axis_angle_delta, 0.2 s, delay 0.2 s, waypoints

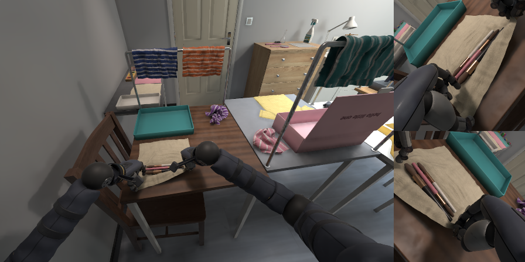R 532 -41 827, 3 1 -100, 94 33 3, 0, tips 18 50 119, 17 61 125, 5 42 123, -12 48 122, -28 50 109. L 514 160 813, 4 -1 -100, -94 35 -4, 36, tips 16 -11 124, 15 -80 125, 6 -44 75, -10 -40 66, -21 -39 59. Base. Head -9 40. Camera 135 -13 1359, 76 -12 -64, -16 -99 0

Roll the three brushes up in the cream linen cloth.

right position: 0.0 0.0 0.0; thumb: 0.2 2.4 -1.5; index: 0.3 -2.2 -0.9; middle: 0.0 -0.7 -0.4; ring: 0.0 0.0 0.0; little: 0.0 0.0 0.0
left position: 0.2 0.0 -0.2; rotation: -0.76 -0.64 0.03 0.7; gripper: 2.8; thumb: 0.0 -0.8 0.0; index: 0.0 0.5 0.0; middle: 0.0 0.0 -0.1; ring: 0.0 0.0 0.0; little: -0.1 0.0 0.0
base: 0.0 0.0 0.1
